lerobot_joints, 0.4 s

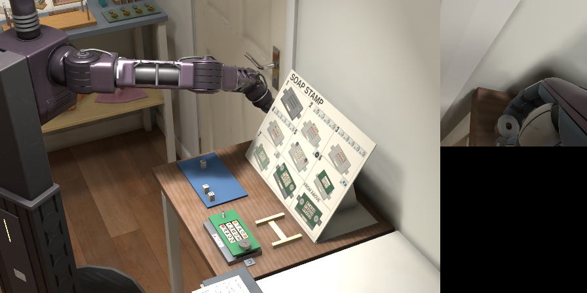R joints 85 58 -116 69 55 -58 102, 541 -486 33, 4 0 -100, 38 -92 1, 22, tips 12 22 104, 21 56 105, 5 56 105, -8 33 50, -18 33 45. Torso joints 716. Base. Camera -953 -1270 1140, 68 46 -57, 55 -84 -3
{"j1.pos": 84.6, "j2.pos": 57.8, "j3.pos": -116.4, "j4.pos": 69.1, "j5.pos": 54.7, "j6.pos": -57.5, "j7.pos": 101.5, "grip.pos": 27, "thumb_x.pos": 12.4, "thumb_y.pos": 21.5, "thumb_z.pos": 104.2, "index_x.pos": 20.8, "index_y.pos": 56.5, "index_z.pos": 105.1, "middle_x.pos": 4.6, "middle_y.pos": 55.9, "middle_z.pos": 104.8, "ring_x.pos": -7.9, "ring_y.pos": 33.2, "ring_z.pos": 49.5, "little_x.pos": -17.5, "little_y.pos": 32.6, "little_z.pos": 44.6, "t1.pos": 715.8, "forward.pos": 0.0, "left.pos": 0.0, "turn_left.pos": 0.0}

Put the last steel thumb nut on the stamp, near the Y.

{"j1.pos": 90.9, "j2.pos": 67.5, "j3.pos": -122.5, "j4.pos": 89.7, "j5.pos": 44.4, "j6.pos": -53.1, "j7.pos": 82.7, "grip.pos": 9, "thumb_x.pos": 14.5, "thumb_y.pos": 39.1, "thumb_z.pos": 98.8, "index_x.pos": 19.0, "index_y.pos": 47.4, "index_z.pos": 102.4, "middle_x.pos": 4.9, "middle_y.pos": 48.3, "middle_z.pos": 101.7, "ring_x.pos": -8.0, "ring_y.pos": 33.8, "ring_z.pos": 48.6, "little_x.pos": -17.5, "little_y.pos": 33.5, "little_z.pos": 43.9, "t1.pos": 716.6, "forward.pos": 0.0, "left.pos": 0.1, "turn_left.pos": 0.0}
